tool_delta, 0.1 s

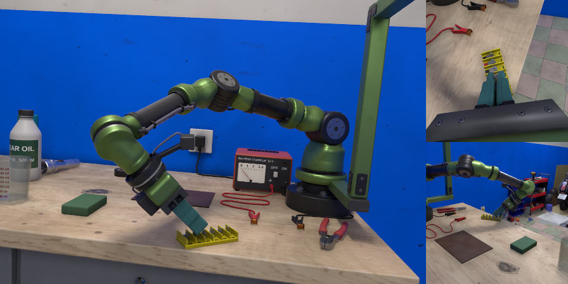R -15 221 606, 65 71 27, 38 0 -92, 8. Camera 1157, 1 11 99, 100 -7 0

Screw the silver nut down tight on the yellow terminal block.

R499501501480500520499
